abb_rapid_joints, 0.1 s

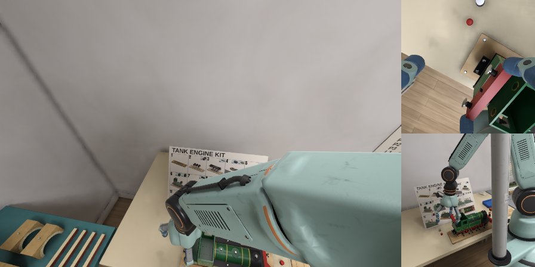R joints -52 7 130 -5 31 148, 203 304 152, 0 12 -99, -3 -99 -12, 94, tips 0 -61 146, 46 24 147, -46 24 147. Torso joints 256. Base. Camera 58 224 716, 77 12 -63, 16 -99 0
MoveAbsJ [-51.9,7.4,130.3,-5.2,31.2,147.5], vmax, fine, tool0;
g_MoveTo 93.7;
Set_thumb [0.0,-60.7,146.4];
Set_index [46.0,24.2,146.7];
Set_middle [-45.8,24.2,146.6];
Set_torso [256.2];
Set_base [0.0,0.0,0.0];

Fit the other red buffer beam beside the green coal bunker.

MoveAbsJ [-52.5,13.0,130.9,-6.0,24.5,147.6], vmax, fine, tool0;
g_MoveTo 78.5;
Set_thumb [0.0,-60.0,147.1];
Set_index [38.1,23.4,145.9];
Set_middle [-37.9,23.3,145.8];
Set_base [-0.1,0.0,0.0];
